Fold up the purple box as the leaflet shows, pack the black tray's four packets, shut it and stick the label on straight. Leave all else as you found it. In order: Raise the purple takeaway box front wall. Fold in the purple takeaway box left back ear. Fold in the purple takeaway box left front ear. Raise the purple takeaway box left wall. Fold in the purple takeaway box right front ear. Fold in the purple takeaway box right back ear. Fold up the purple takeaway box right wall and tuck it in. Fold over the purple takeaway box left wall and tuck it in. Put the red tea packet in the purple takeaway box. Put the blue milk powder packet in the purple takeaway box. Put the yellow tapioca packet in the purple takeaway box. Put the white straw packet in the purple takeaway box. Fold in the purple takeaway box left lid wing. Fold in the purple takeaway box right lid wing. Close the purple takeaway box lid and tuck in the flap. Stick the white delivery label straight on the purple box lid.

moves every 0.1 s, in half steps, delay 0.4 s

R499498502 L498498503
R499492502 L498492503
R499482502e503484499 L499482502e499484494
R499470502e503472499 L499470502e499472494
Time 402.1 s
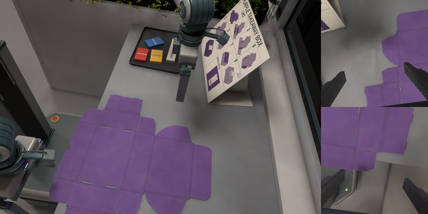C552 R431671303500600500487500401128e350619284 L528648385500600500487500401128e494573463

R498470503e502470501 L499470502e499470494
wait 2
R499498502
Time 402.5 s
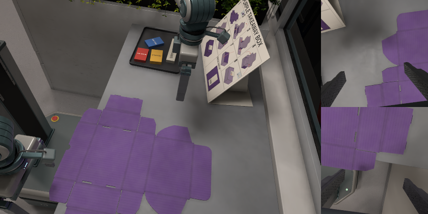C552 R431668303500600500487500401128e350616283 L528645385500600500487500401128e494570463

L499496502
hold
hold
hold
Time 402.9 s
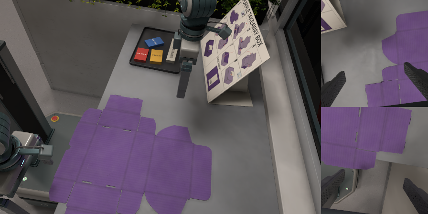C552 R431666303500600500487500401128e350614284 L528644385500600500487500401128e494568462

R504500505501500498500
R516508511501502496500
R538518522504504491500e521530526
R559526534506504487500e531546543
R582532547510504482500e542556558
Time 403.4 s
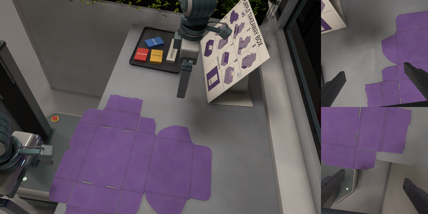C552 R431666303500600500487500401128e350614284 L528643385500600500487500401128e494568463

R603536559510506478500e554562569
R620538573510504475500e566566580
R633532585511504474500e577568590
R641526595509502472500e585562598
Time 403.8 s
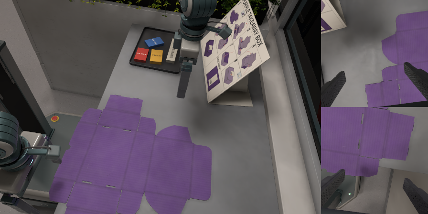C552 R441671308507600504484505401128e355621290 L528643385500600500487500401128e494568463

R645516603509500472500e590554601
R645506607509498472500e591544600
R636494609508496474500e589536596
R624486603507496476500e582526586 L496498502
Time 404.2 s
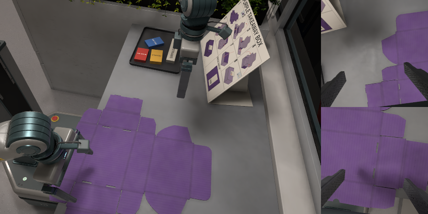C552 R461677320520597510483513402128e368633306 L528643385500600500487500401128e494568462

R604482592505496479500e570516575
R580482575503496482500e556510560
R556484553e541504543
R530488530500498493500e525502524
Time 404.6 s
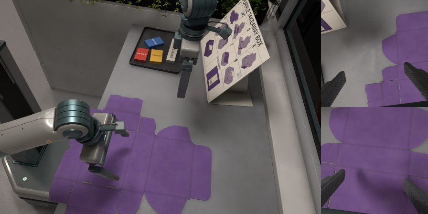C552 R488678338535593516487521403128e384640323 L528643385500600500487500401128e494568462

hold
hold
hold
hold
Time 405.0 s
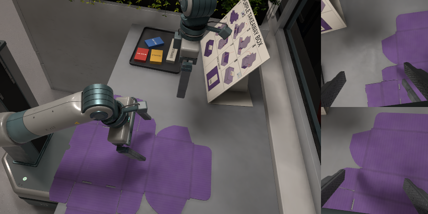C552 R503676351543589518492523403128e392641331 L528643385500600500487500401128e494568463

hold
hold
R496496502
hold
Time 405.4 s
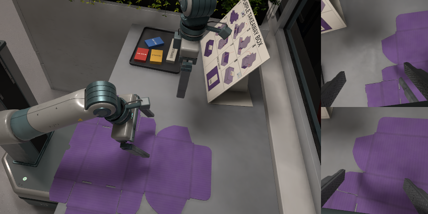C552 R503675351544588518492524403128e392641331 L528643385500600500487500401128e494568463

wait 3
B493495499
B481487497
B468478495
B461474493
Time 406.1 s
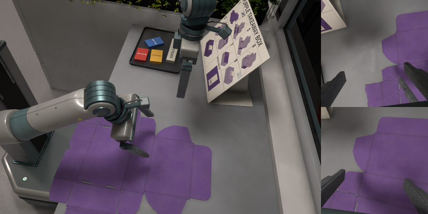C552 R502675351544588518492524403128e392641331 L528643385500600500487500401128e494568463

B460474493
B467479494
B481487497
hold
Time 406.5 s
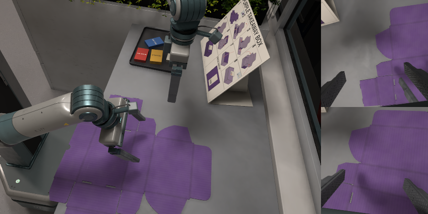C552 R489675344544588517491523403128e378641325 L515643377500600500485500401128e482568455

hold
hold
hold
hold
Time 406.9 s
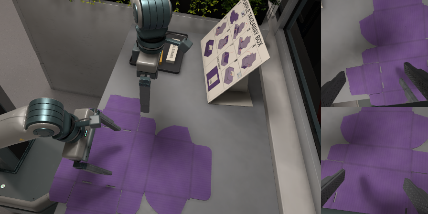C552 R476675336545588517490524403128e367641320 L503643369501600501484501401128e472568448

hold
hold
hold
hold
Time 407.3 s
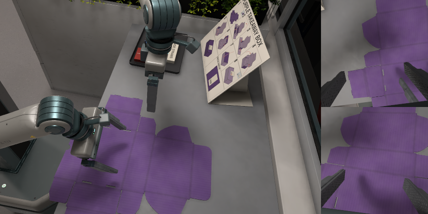C552 R479675338544588517490523403128e367641320 L505643370500600500484500401128e473568449

hold
hold
hold
L497498501
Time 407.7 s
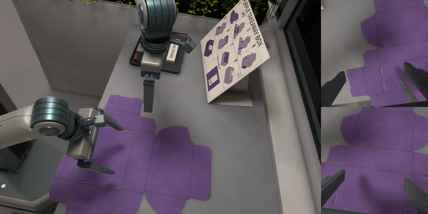C552 R478675337544588517490524403128e367641320 L505644370500600500484500401128e472568448

L500502493497500498500
L505510479492502497500e492520490
L508516460485504494500e487534486
L511524442478506490500e480552484
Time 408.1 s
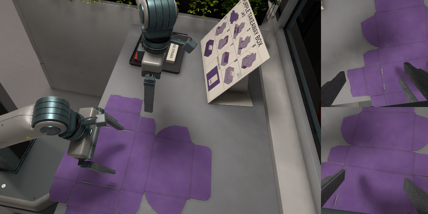C552 R478675337544588517490524403128e367641320 L504643370500600500484500401128e472568448

L517528427473506486500e472566478
L521534420469506481500e464580478
L528536417466504479500e457586478
L535538422465504476500e449592479
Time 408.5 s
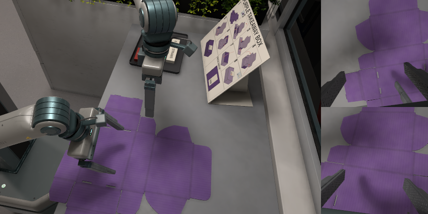C552 R478675337544588517490524403128e367641320 L506647361504599490481491402128e470573447

L539542432467500474500e440596478
L539546447468498473500e433598481
L538548463472494473500e428594482
L537552482477492474500e427588483
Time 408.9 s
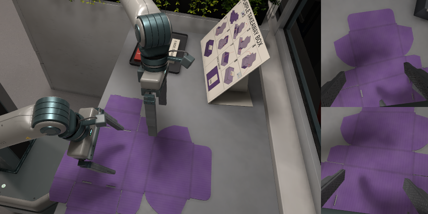C552 R478675337544588517490524403128e367641320 L511653348513595472477476406128e463588443

L532554496483492476500e427578483
R499498502 L528556509487490476500e431568487
L520552516492492480500e438558488
L514546522494492484500e448546491
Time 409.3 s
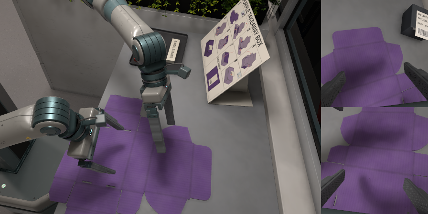C552 R478675337544588517490524403128e367641320 L518662340527586457475463411128e451605439

L508536520496494488500e460534492
L503522514498496492500e475520495
L502510508
hold
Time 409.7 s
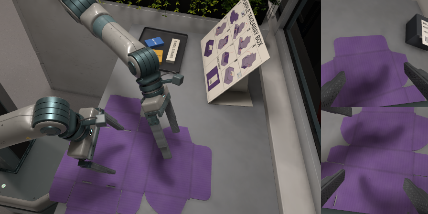C552 R478675337544588517490524403128e367641320 L523672342540579453474460412128e440616438

hold
hold
hold
hold
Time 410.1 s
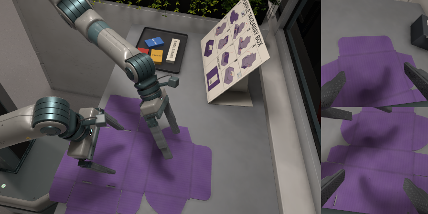C552 R478675337544588517490524403128e367641320 L523675343543577453474461412128e436619437

hold
L495496504
L495494504
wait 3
R499534502500500500460 L501534503500498500460
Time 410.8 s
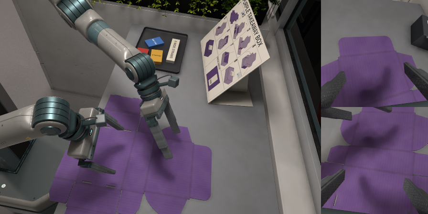C552 R478675337544588517490524403128e367641320 L523675343543577453474461412128e436619438

R501568503500500500460 L501568503500498500460
R499588504500500500460 L501588503500500500460
R501580503498500499460 L501580503498500499460
R499562502498500499460 L499562502499500497460
R499544502498500499460 L498544503501500498460
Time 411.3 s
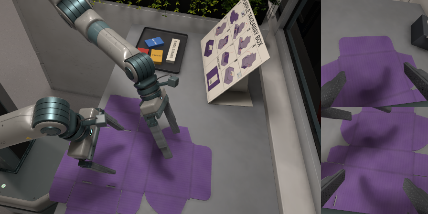C552 R478678337544588517490524403098e366641320 L523678344543577453475461412098e435619436

R498522503501500498466 L496522502500500500461
R495510507 L494514505
R487506537 L484506533
R475504571 L473506567
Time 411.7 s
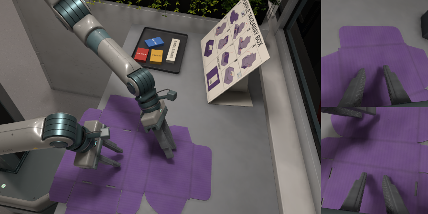C552 R479693337544588517490523403020e364642322 L524692344544577453475461412025e435618432

R465504600 L466506595
R464506609501500503500 L462508608
R464506609 L462508608e468536602
R464508604 L463510603e471528599
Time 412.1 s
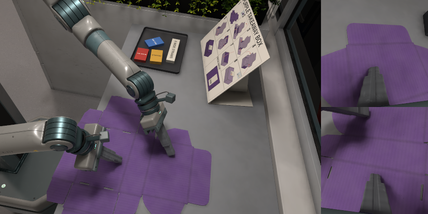C552 R478694339545588517490524403000e362643325 L523693346544576453474460412000e433622437

R465506603 L464508601e469522598
R464506597 L464508597e467518589
R475506571 L474508569e477510562
R485506539 L484510537
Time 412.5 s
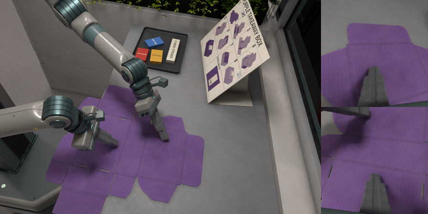C552 R472694357545588516490523403000e358645336 L517693364544576452474460412000e426629456

L494508513
hold
hold
R469482510494502501500 L518482520496502499500
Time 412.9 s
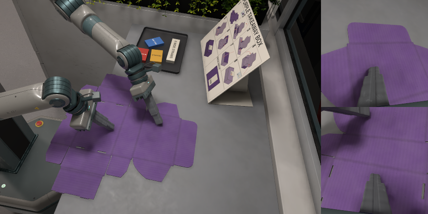C552 R467694372545588516489523403000e355645345 L512693378544576452474460412000e422632468

R437464517486506500500 L543462537488504496500
R408466524472510498500 L566458556476506493500
R401478527465514498540 L571468559467508492500e530474548
R402492522469512496540 L573482560465508491500e521482526
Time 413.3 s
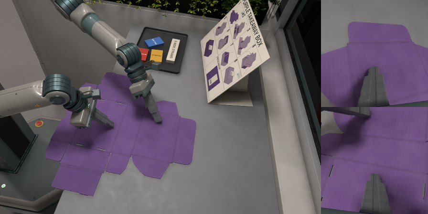C552 R466693373545588515489522403000e354645346 L513693379543576452474459412000e422631469

R411498519481508496540 L572488555466508489500e516490499
R418502514489504495540 L567492547469506488500e520490478
R423502513495502497540 L563502532474506492500e530486453
R423504513498502496540 L560510519480504494500e547474435
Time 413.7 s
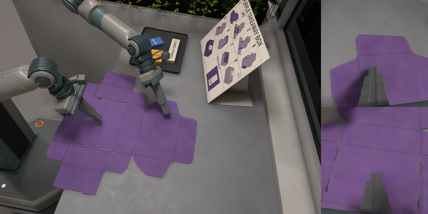C552 R452689377546589498484507402021e338643356 L524688388544567440469448420000e427627478

R427506510498500496540 L553516508485504494500
R445518508499500497513 L534514497
R469534503 L512510489497500498500
R487546501 L497508486
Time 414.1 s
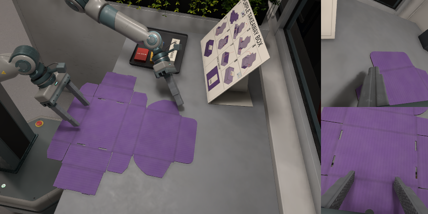C552 R437689380548587491481500402101e323640358 L537688396544552427463436433000e433625471

R493548500 L495506487
R494534501 L495506487
L495504482
L492498465
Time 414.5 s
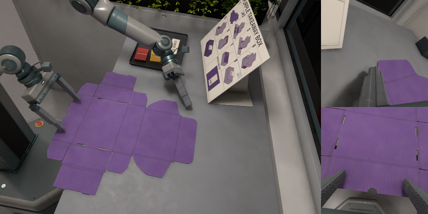C552 R428694381549587490481500402128e316638357 L543690395544546423461433437000e439620463

R498500499 L489494446
L487488435
R498496499 L488486436501502503500
R507464497 L490488454
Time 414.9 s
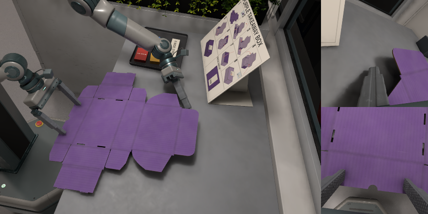C552 R428699382549587490481500402128e316638357 L542692392544547423461433437000e439620461

R517428497499500494500
R542424492495500479500 L498496496
R567446488492500463500
R586470482489502449500e506504477
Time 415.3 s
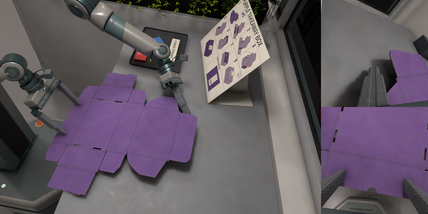C552 R428698382549587491481500402128e316638357 L540690380543547423462432437000e438621456

R593480482489500442500
R593486482491500440500
R592490483489498442500
R573508490493498454500
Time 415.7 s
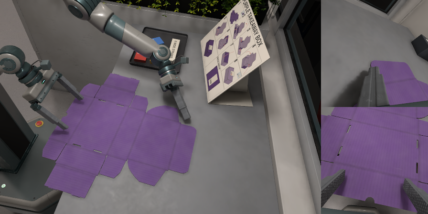C552 R439687379564575487480499402128e317638356 L540690380543547423462432437000e438621455

R552528495494498469500
R531546497
R518552498e530510502
R508540498e523508494
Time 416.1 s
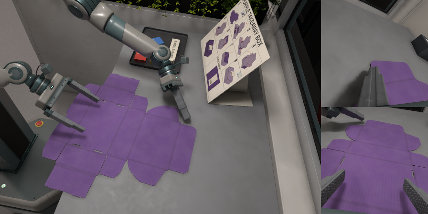C552 R454685376584551482480499402128e320639357 L540690380543547423462432437000e438620455

Re513504495 L497492501
L492466502502502501500
L482434505501502506500
L472408505502504508500e482516590
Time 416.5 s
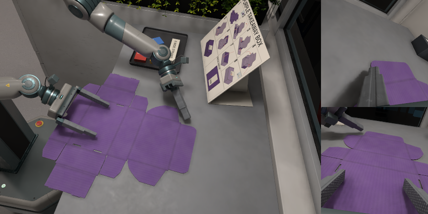C552 R461693376589541482481500402128e324641358 L540690380543547423462432437000e438621455

L459394506500506510500
L449388506500508514500
L438388508499510519500
L430392510500512522500
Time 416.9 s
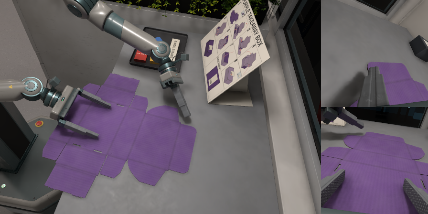C552 R461693376590540482481500402128e325641358 L538680381541549423463432437000e435623465

L420398513500512522500
L412408515500512522500
L404416516500512522500
L395426518501512520500
